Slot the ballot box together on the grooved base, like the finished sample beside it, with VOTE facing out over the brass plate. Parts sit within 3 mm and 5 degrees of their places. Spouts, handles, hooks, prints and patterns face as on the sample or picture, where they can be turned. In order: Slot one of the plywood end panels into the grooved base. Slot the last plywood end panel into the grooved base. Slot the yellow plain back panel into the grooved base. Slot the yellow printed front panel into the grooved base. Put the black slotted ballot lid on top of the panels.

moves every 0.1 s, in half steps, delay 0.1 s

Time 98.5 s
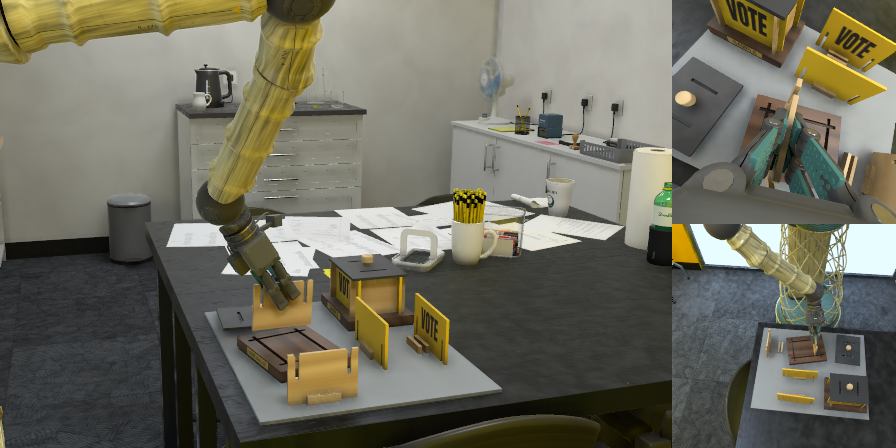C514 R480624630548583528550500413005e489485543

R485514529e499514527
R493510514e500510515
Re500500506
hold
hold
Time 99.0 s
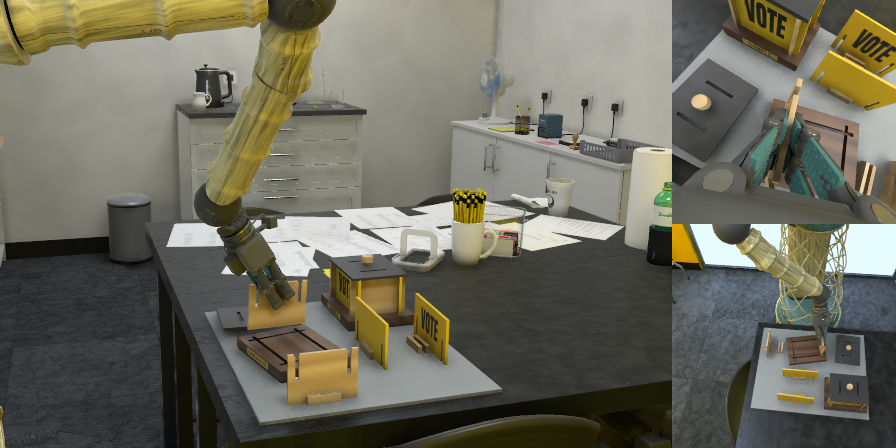C514 R477626635547583529552501414005e488487551

R500498500
hold
hold
hold
hold
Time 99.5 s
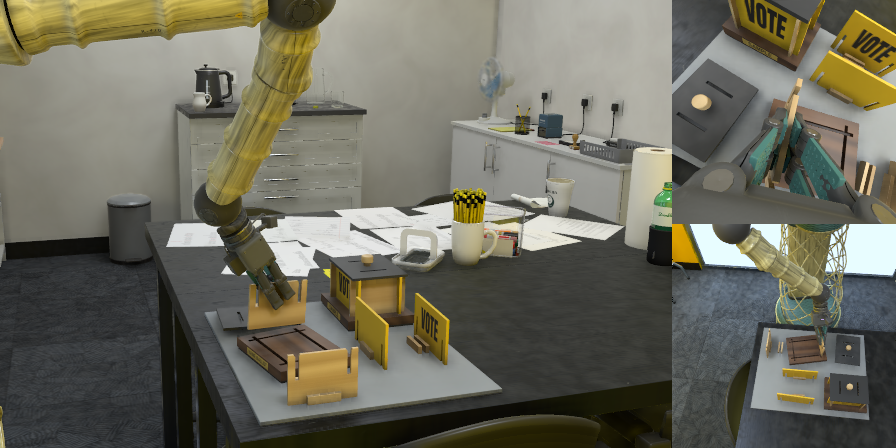C514 R477626635547583529552501414005e488487551

R499506498
R501514498
R501520498
R500520500
R502514501
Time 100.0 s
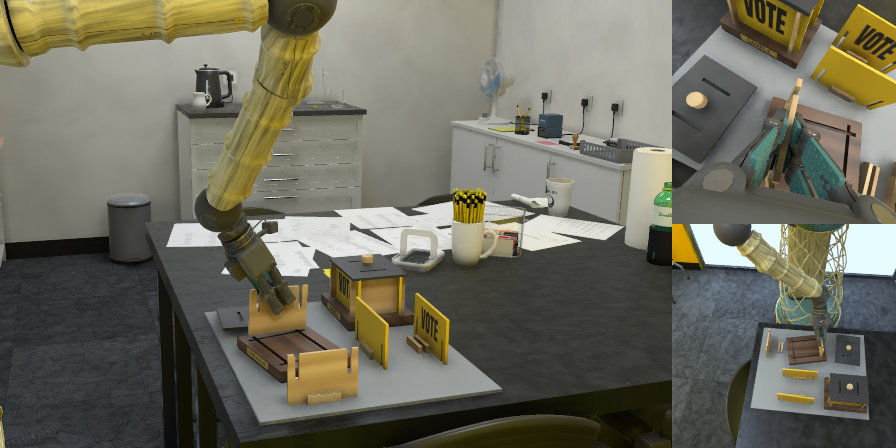C514 R478629635547583529552501414005e488489551

R505506503502500499500
R501506502503498497500
R498508499504498493500
R495514497504500493500
R495518497504500493500
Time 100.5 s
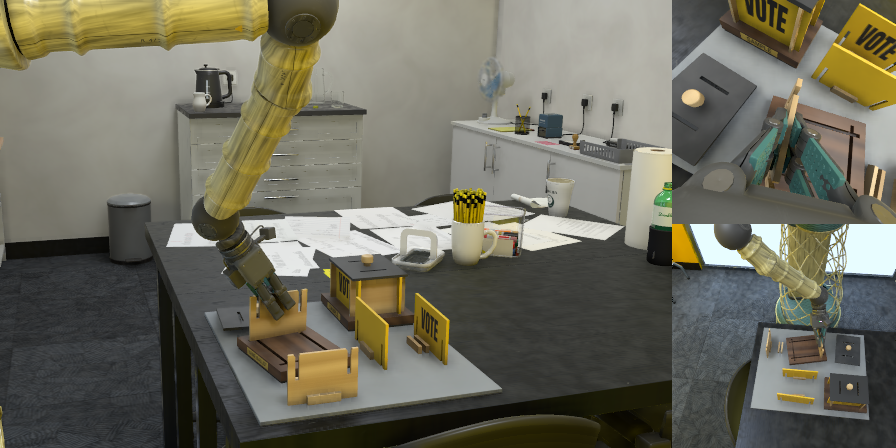C514 R477632635550581532552501415005e489494551

R495514497
R498508499
hold
hold
R500500500
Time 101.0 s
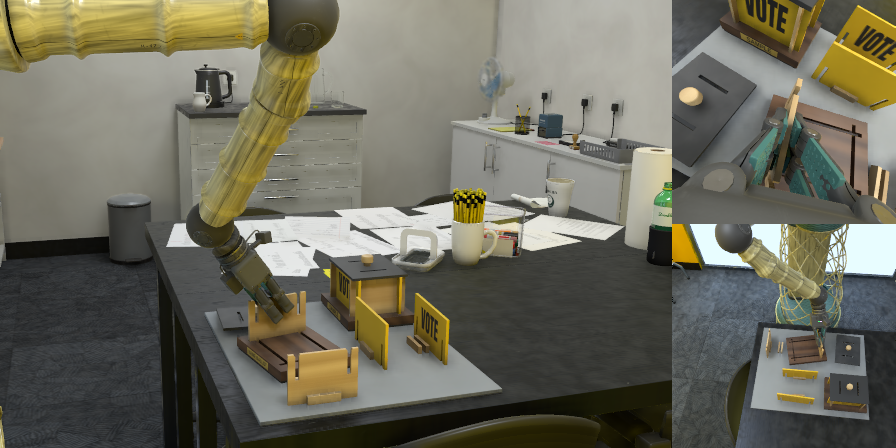C514 R477633634552579533552501415005e489496551

hold
hold
hold
R500500500500500500518
hold
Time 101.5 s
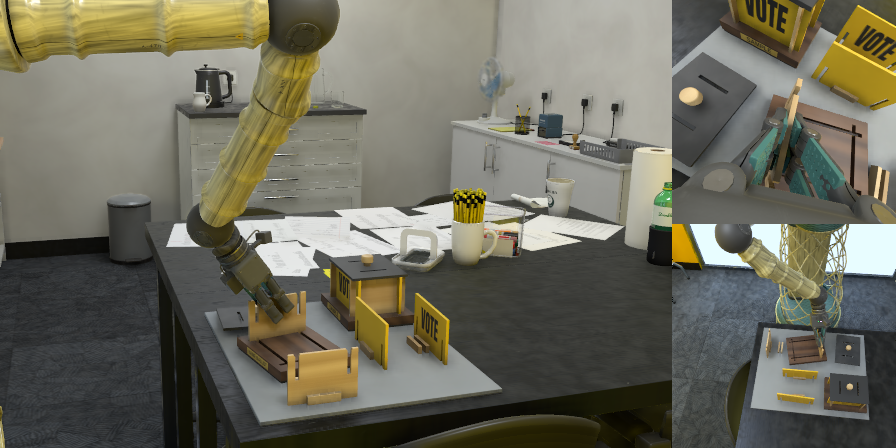C514 R477633634552579533552501415006e489496551

hold
hold
hold
hold
R498480501
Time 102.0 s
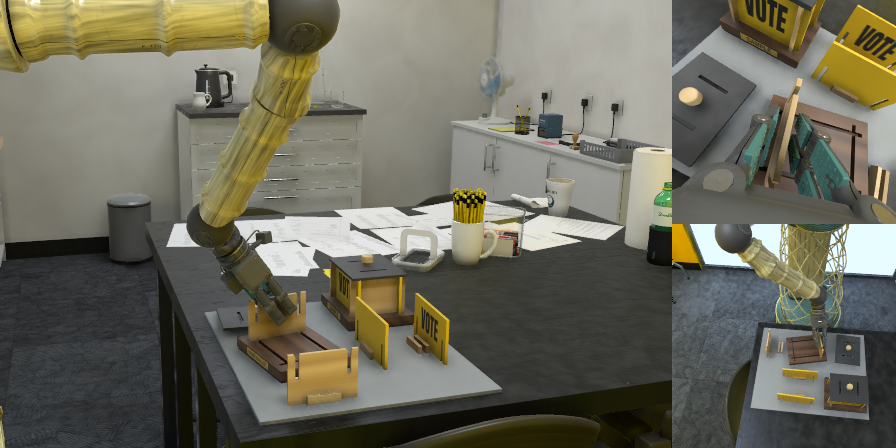C514 R477633634552579533552501415024e489496551

R498458501
R498432501e497444482
R500418494e495434472
R512428466500504500500e497438449
R523452436500508500500e500458428
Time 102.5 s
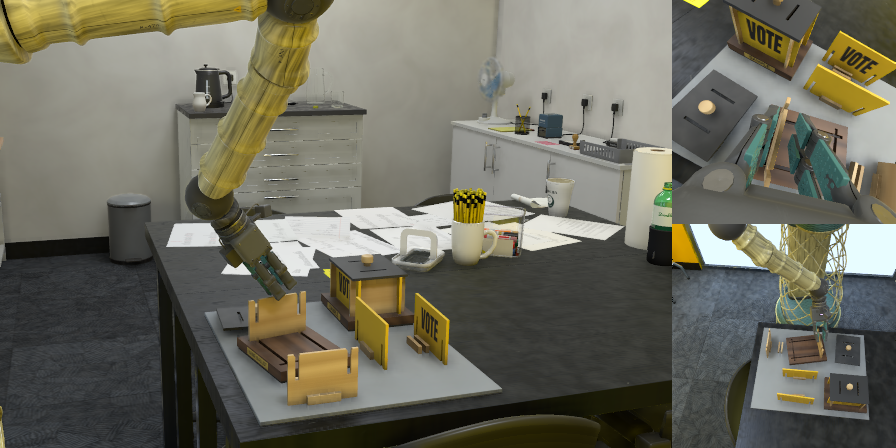C514 R477618633552579533552501415024e488485547

R531476411498510501500e501476411
R533492405498510501500e500488407
R532500403500510500500e498496403
R530500403499512498500e495498402
R530500403498512499500e491498403
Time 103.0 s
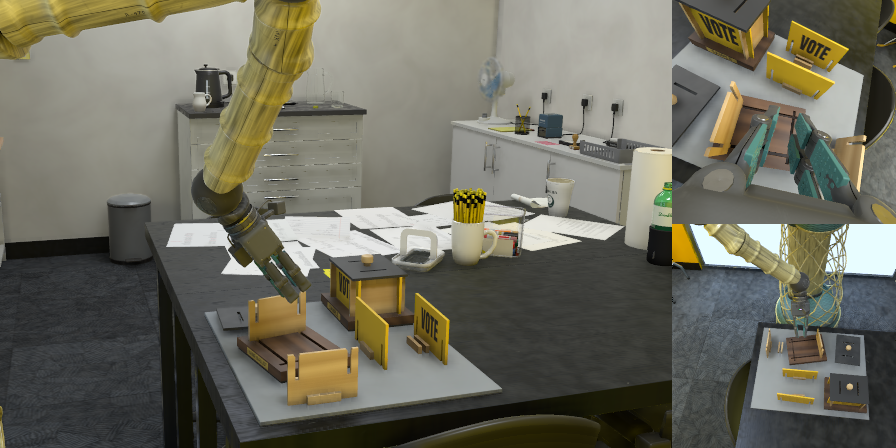C514 R485613609554579528544501410024e488478524

R532500401498512501500
R530502403498512501500
R529504406500510500500
R526510419499508498500e480508416
R524516432498508499500e484516438
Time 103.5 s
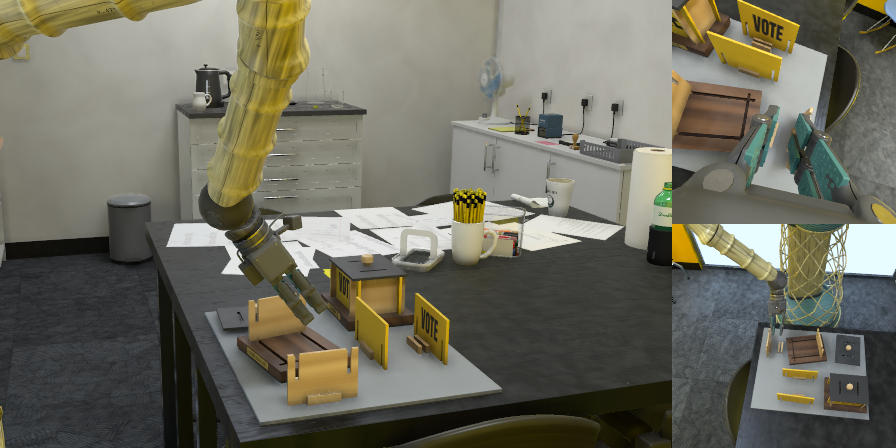C514 R493614583556579522535501406024e484478497

R515524455
R508526475
R502516491500502500500
hold
hold
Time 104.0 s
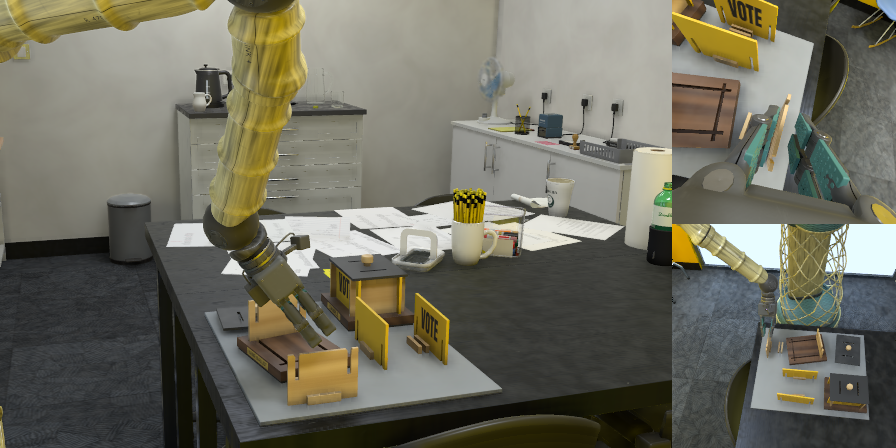C514 R496619574557580520532500405024e482482488

hold
hold
hold
R501498502
hold
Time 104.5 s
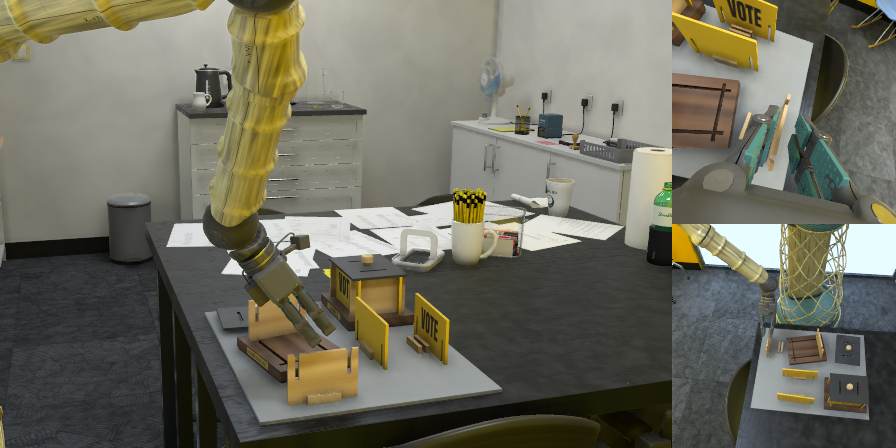C514 R496619574557580519532500405024e482482488

hold
hold
R503522503e504526501
R508542506e503562479
R509546504e495580458
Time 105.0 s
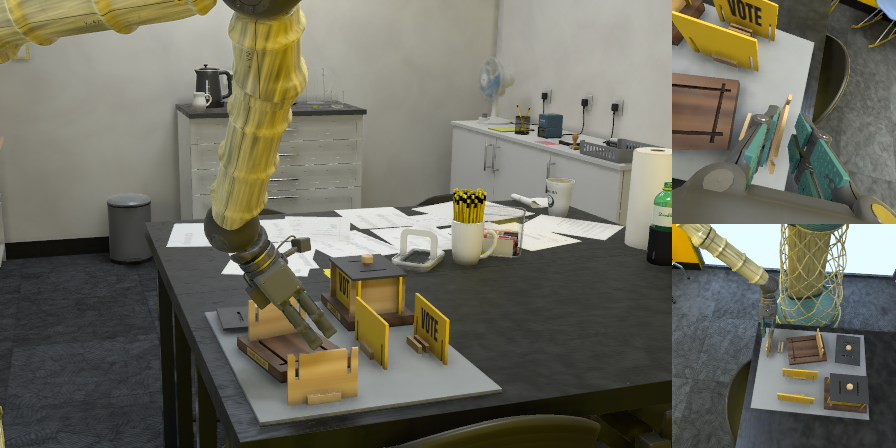C514 R497622574557580519532500405024e482484488

R507536502e489576449
R505530503502498499500
R503528505
R504526507
R503522503
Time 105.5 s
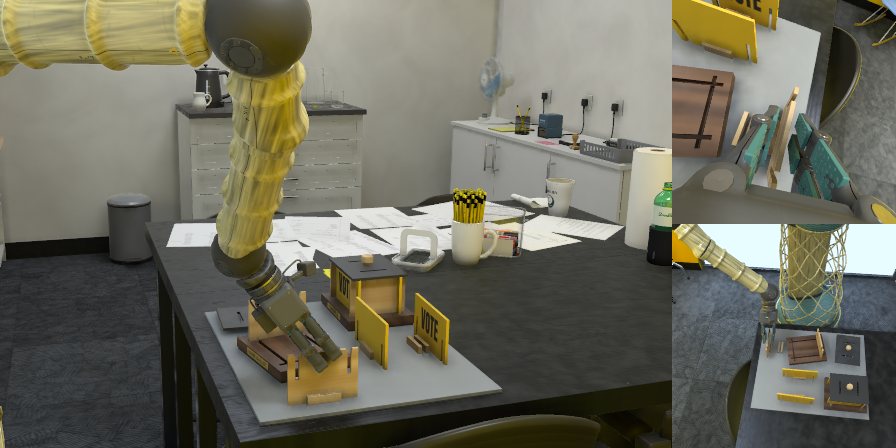C514 R499632576557580520532500405024e482500483

R504518501
R501518502
R501516504e453608407
R502508501e429638380
hold
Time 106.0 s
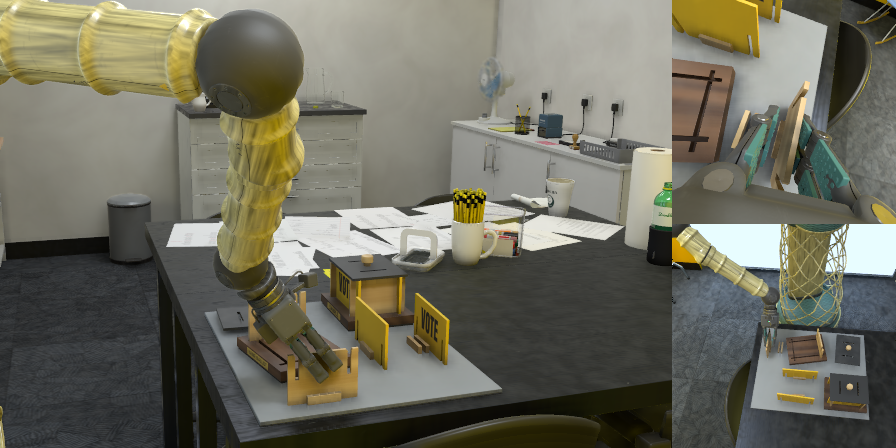C514 R499637577557580520532500405024e479510478

R509498485
hold
hold
R499498504500500500476
hold
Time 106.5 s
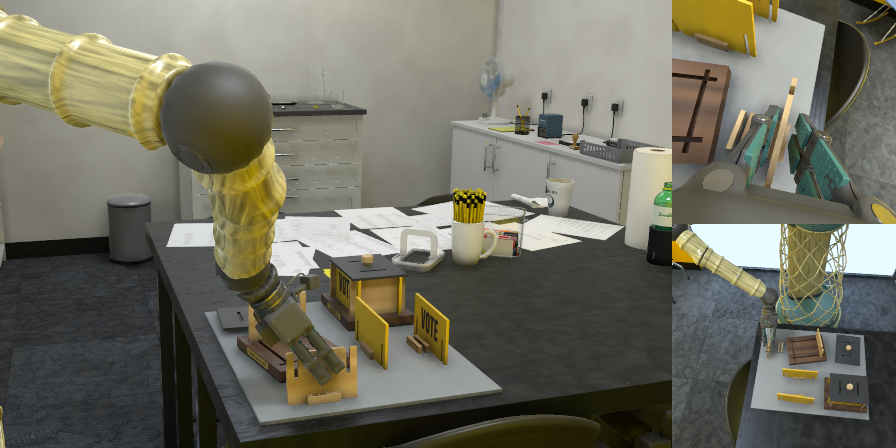C514 R501637575557579519532500405024e472523466

hold
hold
hold
hold
R499480502
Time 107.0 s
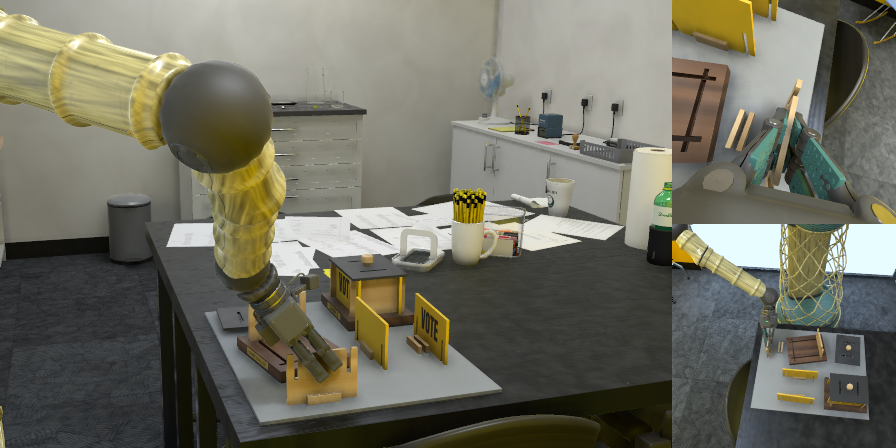C514 R501636575557580519532499405005e472523466

R498460507
R496442516502498501500
R492436533502494501500
R490454556499488504500e513488519
R486478580498482507500e527498549
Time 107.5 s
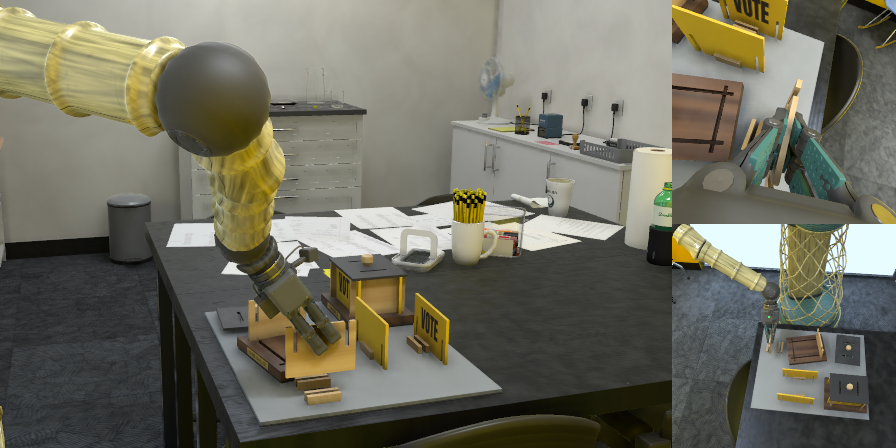C514 R499624582555580522537501407005e473518466

R486494590498480507500e534502566
R486500588499482504500e534500568
R484504574499484504500e527506563
R485506562499488504500
R491510544501492502500
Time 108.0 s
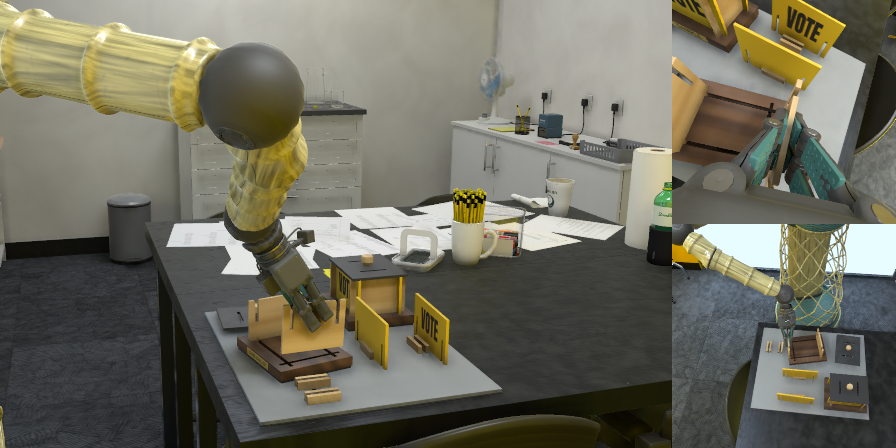C514 R496624603547584528550501413005e481519483

R494514526500496500500
R497508511
R499502502
hold
hold
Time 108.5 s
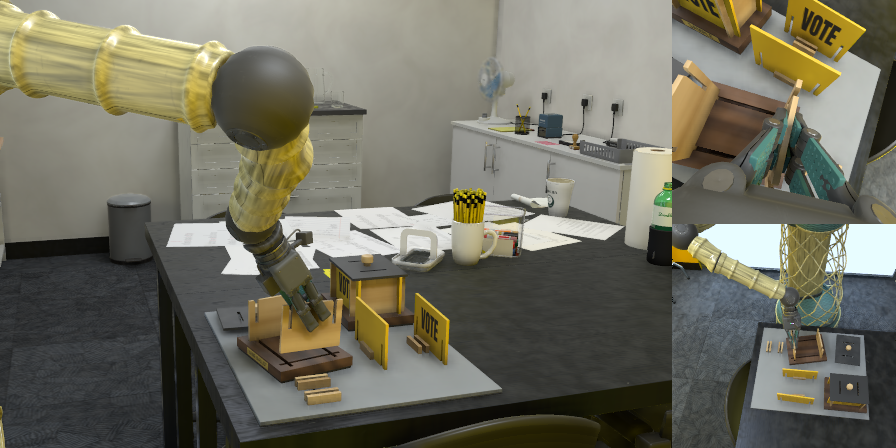C514 R495626606547584529552501414005e482520486

hold
hold
R498498501
hold
hold
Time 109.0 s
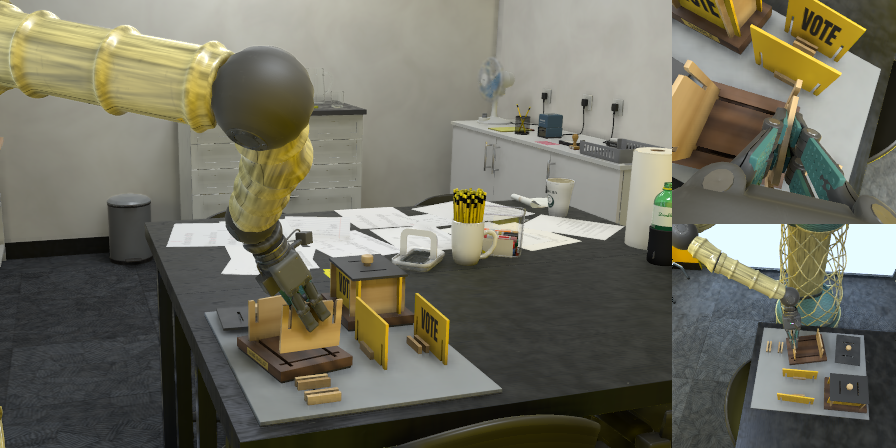C514 R495626606547584529552501414005e482520486

R498516501
R498528501
R502524501
R505512503
R500506500501500498500
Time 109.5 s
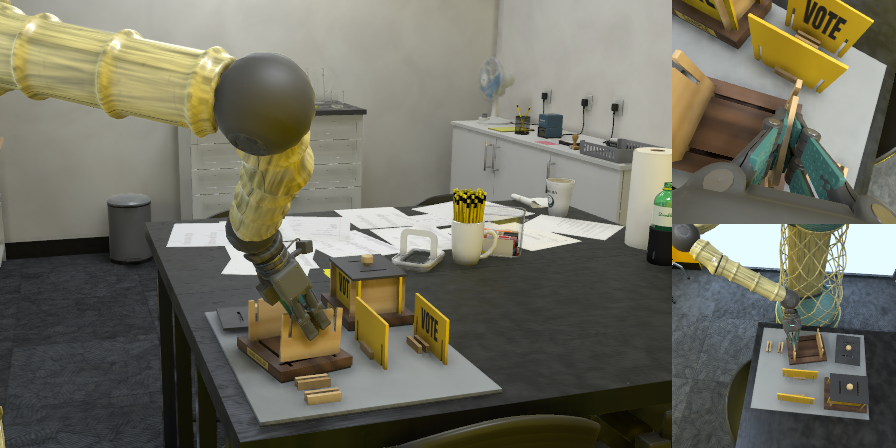C514 R496631607546584529552501414005e483522488

R496508499504500493500
R493514498506500492500e493522489
R493518498504500493500e494524491
R496514499
hold
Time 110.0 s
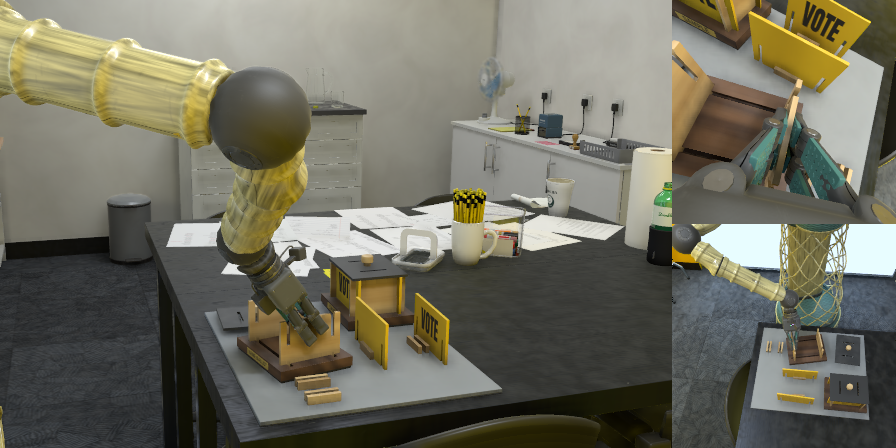C514 R495633606552579532552501414005e481525487

hold
R500500500
hold
hold
hold
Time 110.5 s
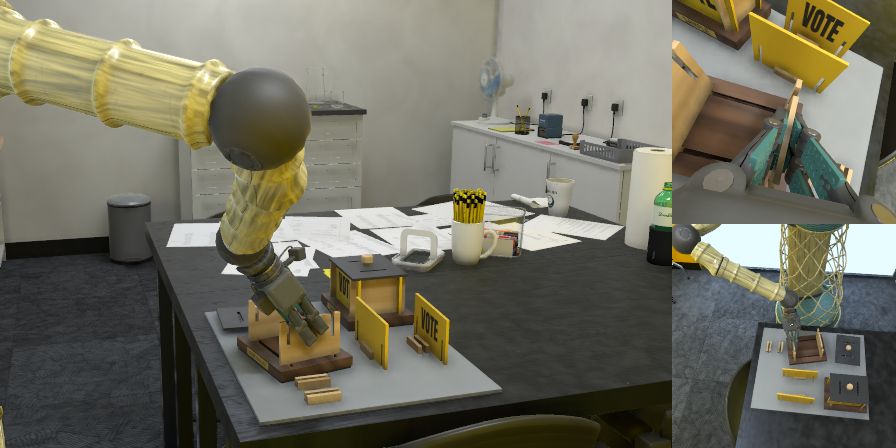C514 R495633606552579532552501414005e481526486

R499500502500500500518
hold
hold
hold
hold
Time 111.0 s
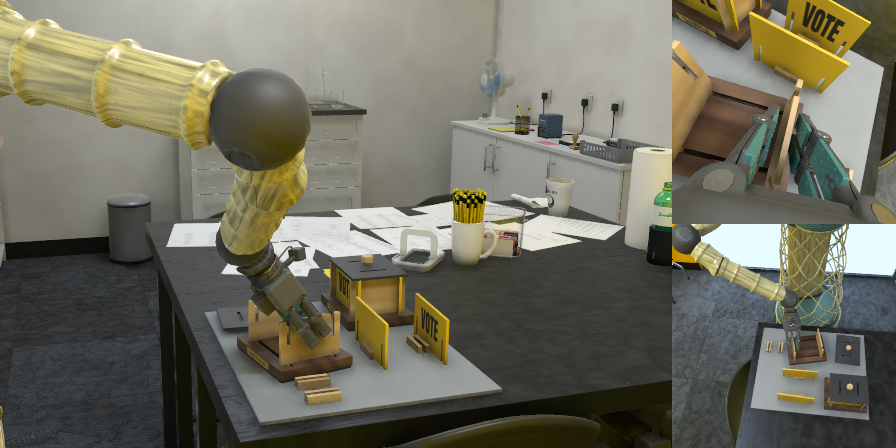C514 R494633606552579532552501414024e481526487

hold
R500480500500496500500
R502460499500492500500
R505446503500480500500
R508444506500468500500e491458465
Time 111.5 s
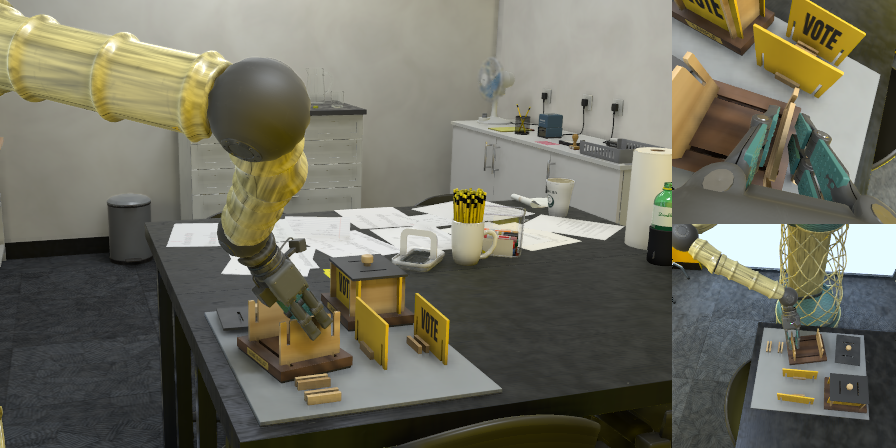C514 R495626606549579536558501418024e481520483

R513448509500462500500e488462464
R517454510502462499500e490460470
R520460513502462499500
R524466514502462499500
R525474516502462499500
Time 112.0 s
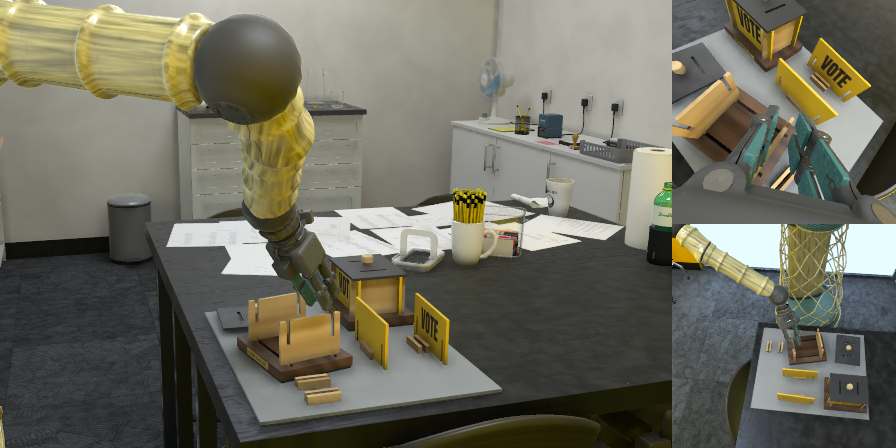C514 R500614609534579551583500444024e479509477

R527478518500462500500
R530482519500462500500
R532488519502464499500e516430543
R525494516501472498500
R517496510499480498500
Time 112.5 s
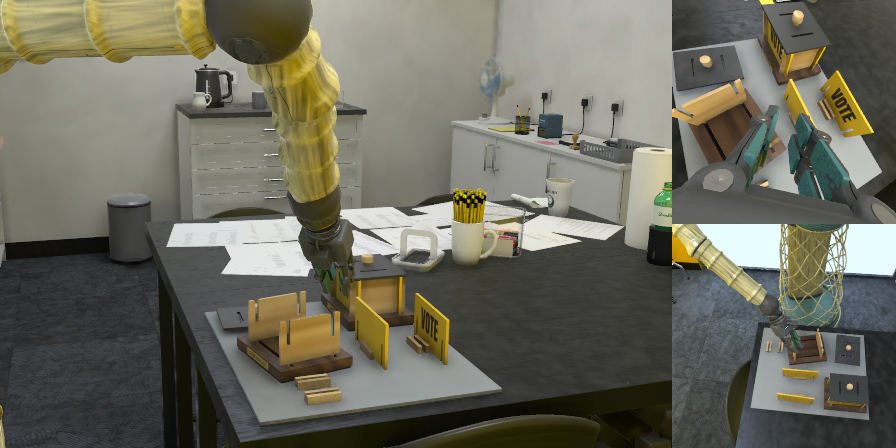C514 R507611613518578560596500471024e482496483

R514498507500484500500
R511500512500486500500
R513500511499486498500
R515500509499486498500e503394646
R518496506499486498500e494400652
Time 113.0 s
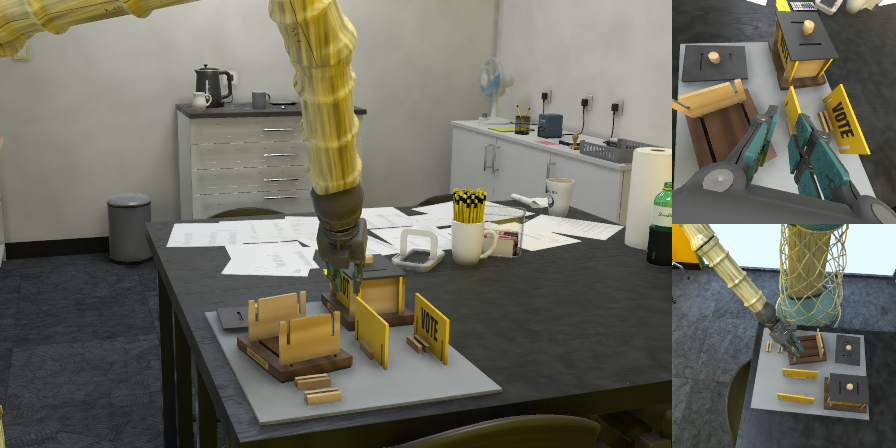C514 R511611616508577563599500487024e485471511

R517496508498486499500e491436622
R515500509498484501500e493468584
R514504507500482500500
R524506512500476500500
R532512521500468500500
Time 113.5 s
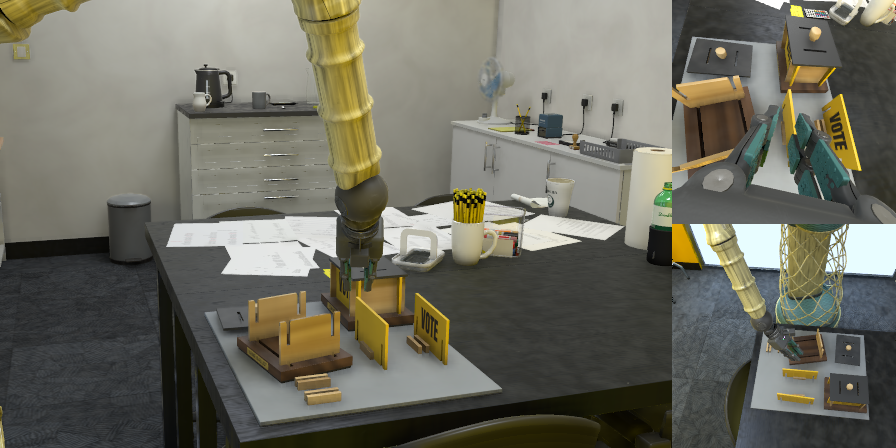C514 R516611617498577563600499504024e483461537

R536520526500462500500
R533528522500464500500
R524534512500474500500
R512534505502484499500
R503520503
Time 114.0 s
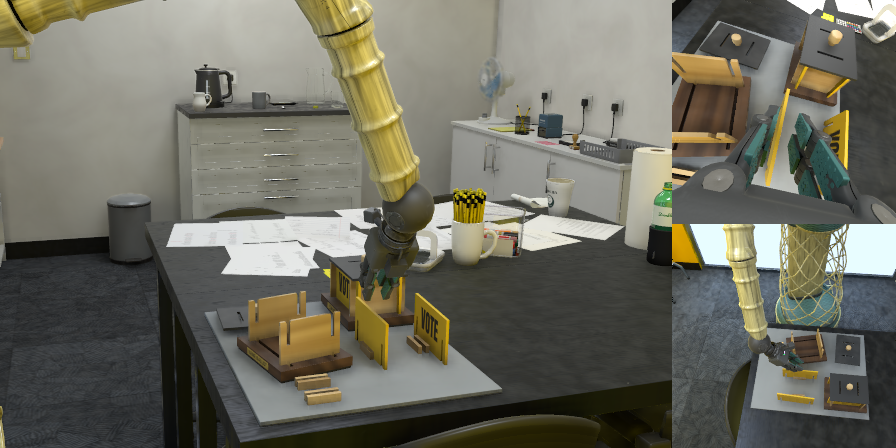C514 R523618622481577560595500531024e483468556

hold
R498498501
hold
hold
hold
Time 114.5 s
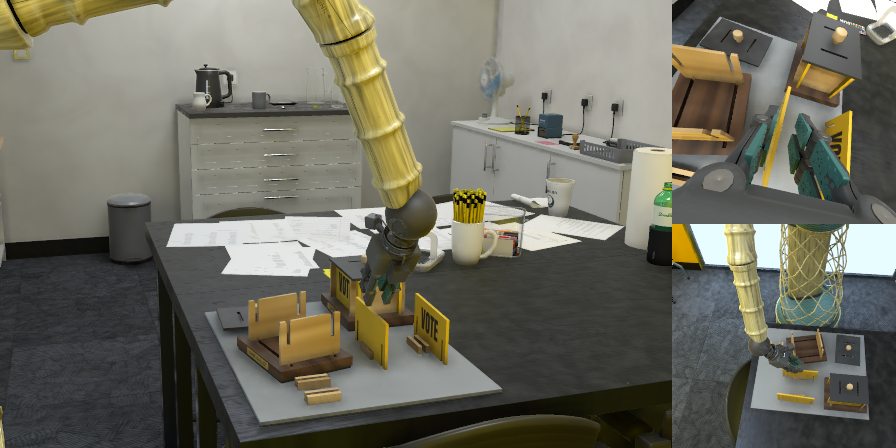C514 R524619622480577560595499532024e484471557

hold
hold
R495522505
R492546510
R491564515498498501500
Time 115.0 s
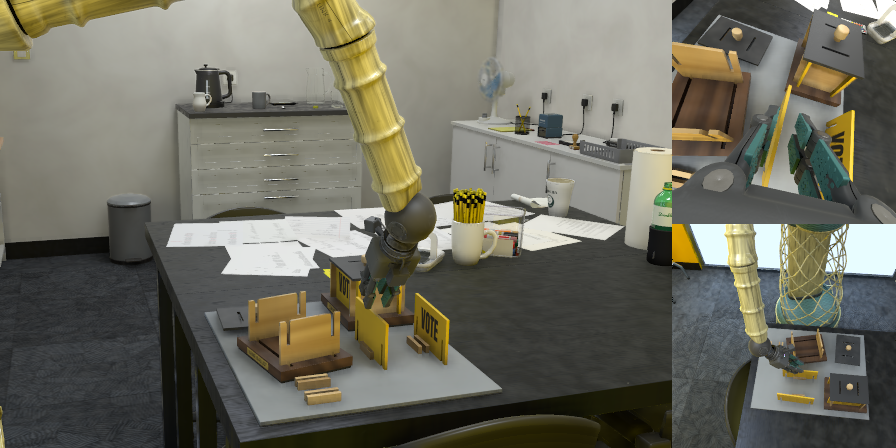C514 R523622623480577560595499532024e484473557

R494564518
R494556516499500498500
R493542512
R495520505
R499506502
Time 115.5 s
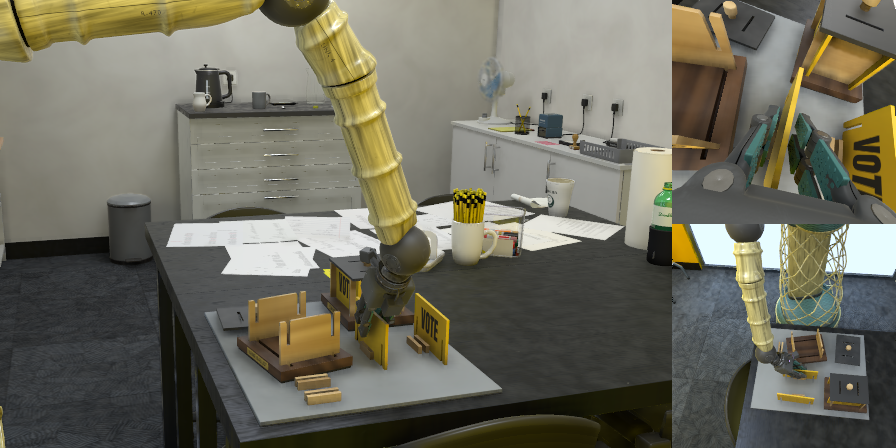C514 R522637627480578560594499533024e486486562

hold
hold
hold
hold
R500498500500500500476
